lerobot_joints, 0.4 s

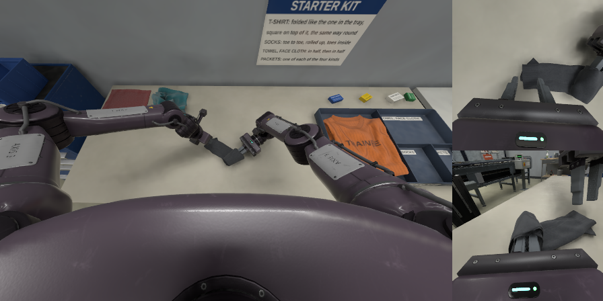R joints 57 2 -125 17 -58 91 166, 431 -43 32, -52 80 -32, 83 55 3, 5. L joints 73 39 -105 97 -43 -22 -76, 508 98 69, 30 -23 -93, -56 -83 2, 40. Torso joints 843. Base. Head 0 63. Camera 120 0 713, 45 0 -89, 0 -100 0
{"right_j1.pos": 57.4, "right_j2.pos": 2.2, "right_j3.pos": -125.5, "right_j4.pos": 16.7, "right_j5.pos": -57.8, "right_j6.pos": 90.7, "right_j7.pos": 165.8, "right_grip.pos": 4, "left_j1.pos": 73.5, "left_j2.pos": 39.5, "left_j3.pos": -105.1, "left_j4.pos": 96.7, "left_j5.pos": -43.0, "left_j6.pos": -21.5, "left_j7.pos": -75.7, "left_grip.pos": 37, "t1.pos": 843.0, "forward.pos": 0.0, "left.pos": 0.0, "turn_left.pos": 0.0, "pan.pos": -0.1, "tilt.pos": 63.0}

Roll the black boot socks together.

{"right_j1.pos": 57.4, "right_j2.pos": 2.2, "right_j3.pos": -125.5, "right_j4.pos": 16.7, "right_j5.pos": -57.8, "right_j6.pos": 90.7, "right_j7.pos": 165.9, "right_grip.pos": 0, "left_j1.pos": 72.9, "left_j2.pos": 37.2, "left_j3.pos": -105.4, "left_j4.pos": 93.3, "left_j5.pos": -43.5, "left_j6.pos": -21.8, "left_j7.pos": -75.5, "left_grip.pos": 37, "t1.pos": 843.0, "forward.pos": -0.2, "left.pos": 0.0, "turn_left.pos": 0.0, "pan.pos": 0.0, "tilt.pos": 63.0}
